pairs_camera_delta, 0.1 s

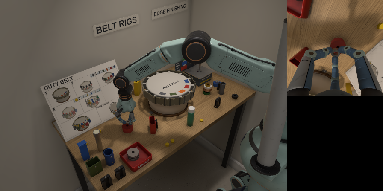R -78 130 1124, 5 81 58, -61 -44 66, 20, tips 0 -17 146, 16 9 146, -16 9 146. Camera 832, -4 -81 -59

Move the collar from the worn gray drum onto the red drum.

position x=+0 y=+4 z=+3 rotation rx=+0.2 ry=-0.1 rz=+0.1 grip=-15 thumb thumb_x=+0 thumb_y=+8 thumb_z=-3 index index_x=-11 index_y=-5 index_z=-6 middle middle_x=+10 middle_y=-6 middle_z=-5
